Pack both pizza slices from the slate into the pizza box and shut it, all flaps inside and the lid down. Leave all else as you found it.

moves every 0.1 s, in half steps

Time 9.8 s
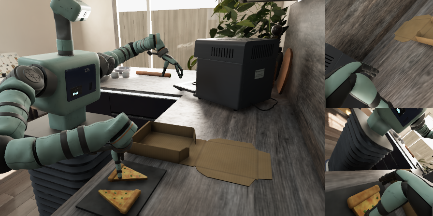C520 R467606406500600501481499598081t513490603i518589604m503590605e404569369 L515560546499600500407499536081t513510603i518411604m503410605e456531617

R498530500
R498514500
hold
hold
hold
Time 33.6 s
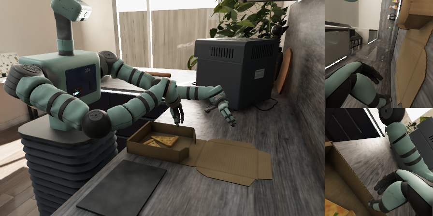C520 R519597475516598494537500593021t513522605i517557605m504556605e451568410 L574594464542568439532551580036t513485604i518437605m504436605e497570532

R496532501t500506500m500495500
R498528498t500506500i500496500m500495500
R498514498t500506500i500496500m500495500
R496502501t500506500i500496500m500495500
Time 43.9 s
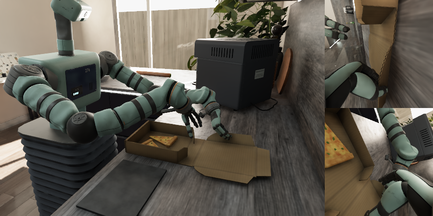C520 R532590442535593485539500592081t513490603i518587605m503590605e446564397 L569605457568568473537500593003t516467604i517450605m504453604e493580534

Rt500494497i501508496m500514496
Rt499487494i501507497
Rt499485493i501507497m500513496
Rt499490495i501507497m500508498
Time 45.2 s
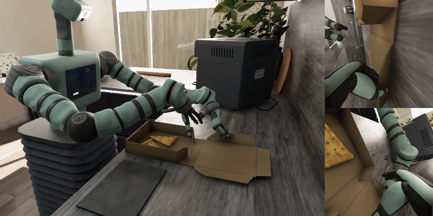C520 R532590442534593485539500592081t511474596i520606596m503609600e446564397 L569605457568568473537500593003t516467604i517450605m504453604e493580534

R504516497502500498500i501504497
R507536493506500497500
R501550496
R492556501i500501499
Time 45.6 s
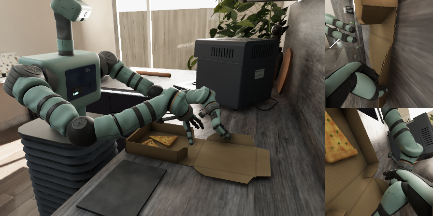C520 R534596441535593488539498592081t511474596i520608594m503609600e444569398 L569605457568568473537500593003t515467603i517450605m504453604e493580534

R477546508
R464530515
R457520518i501505496
R455518519e476530492 Lt499493498i500507498m500501500
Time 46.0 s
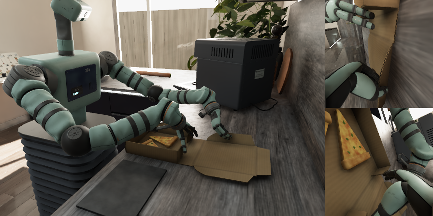C520 R528605443536593488539497592081t510474596i520607594m503609600e439575396 L569605457568568473537500593003t516467603i517450605m504453604e493580534

R462520515t499500499i501505495 Lt499491497i500508497m500502499
R472522511t497500499i502505495 Lt499493498i500507498m500501500
R481522508t496500499i502505495 Lt499494498i500506498
R491518504t499500500i503505495 L496492503500500500500t499493498i500507498
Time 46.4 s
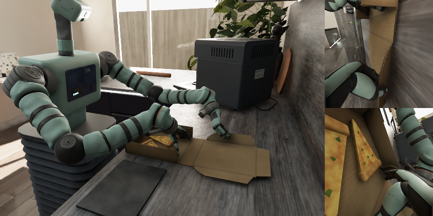C520 R521611446536593488539497592081t508474595i521612590m503609600e435581395 L569605457568568473537500593002t515467603i517451605m504454604e493580534

R496510501t502500501i503505495 L489470506496502499500t499494498i500506498e505494515
Rt502501501i502505495m501501500 L479444510491504498500t499492498i500508498e505498528
R502500500t500502501m502501501 L470426516491506496500t499491497i500509497m500501500
R508500497t497503501m503500501 L463420519490508492500m500501499
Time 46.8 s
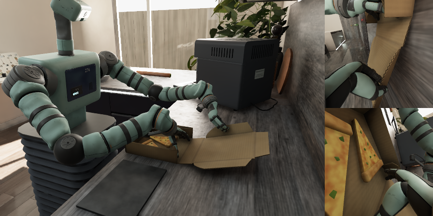C520 R521612446536593487539498592081t506474595i523616587m503610599e435581396 L565594459569565467540504592002t516467604i517451605m504454604e493580541

R511500494t499503502m504499502 L451420523490510490500t499489496i499509496m500502499
R513502494t502501501m503497502 L440426527490512490500t498487495i499509496m500503498
R515502493t502500501i501502498m502495503 L432440529494516487500t498485493i499509496m500504498
R517502491 L432454531497518486500
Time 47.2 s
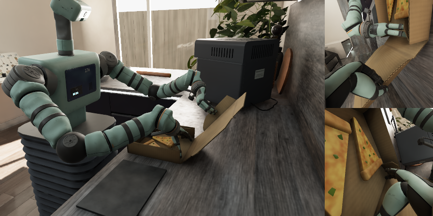C520 R524612445536593488539497592081t507475596i523618585m506611600e436580397 L552579464571556457549506587000t516467604i517454604m503454603e491583552

R519502490 L434470530501518486500i500506497
R519504490 L440486525503520485500i501506498
R518504488 L455496519503520485500
R518504488 L470502512506516487500
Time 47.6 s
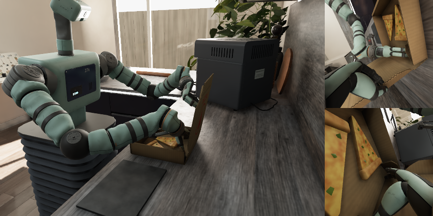C520 R527612444536593487539498592081t508476596i524619584m507611600e439578398 L540575470570548447561498579000t516467604i517455604m503454603e488586562

R519504490 L489508504506512491500
R517504491t499498499m494498500 L504510497507510493500
Rm489498499 L517510491504506497500e503504481
R505504495 L524510487498502502500e502506475
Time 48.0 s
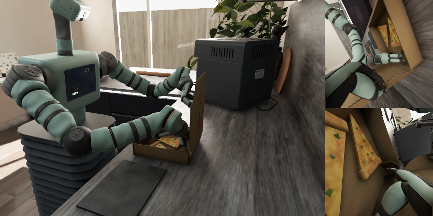C520 R530612443536593488538498592081t507476596i523619584m507611599e441577400 L540577470569546444567492574000t513467603i518456604m503455603e488586561

Rm489496500 L517506491e501502486
Ri501501499m490495502 Le501500496
Rm491494504 Lt504484494m501503499
hold
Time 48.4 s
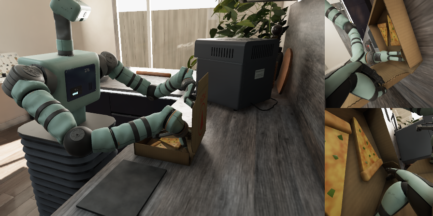C520 R530612442536593487538498593081t505476596i523619584m500610599e441577400 L542577469568546443567493574000t512467603i518456604m503454603e489586560

hold
Rt504501501i500499501m504495502
R504494497t507519508i494468521m504474505
R500484498t507525508i494459521m504469505
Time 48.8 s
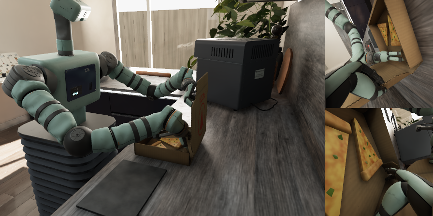C520 R530612442536593488538498593081t506476596i523618585m501608601e441577400 L542577469568546443567493574000t513466604i518456604m504454604e489586560

R484464503i495459516m501473504 L499502496t505484493i499505498
R469446510t504517504i499475505m500485501
R458428516t502510501i500485501m500490500
R453418519498496500500i500488500m500488500
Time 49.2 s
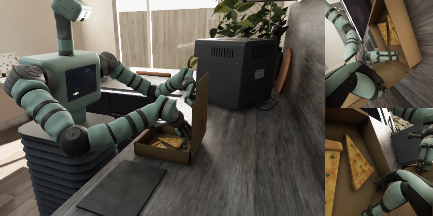C520 R525601445536592487539498592058t513503606i518572605m503577605e439574395 L542577469568546443567493574000t513466604i517456604m504454604e489586560

R453424519487480498500t500504499i500495500m500488500
R457432518475464497500t500507499i500495500m500493500
R459434518471458497500t500509500m500495500
R461434517471456497500t500503500i500495500m500498500
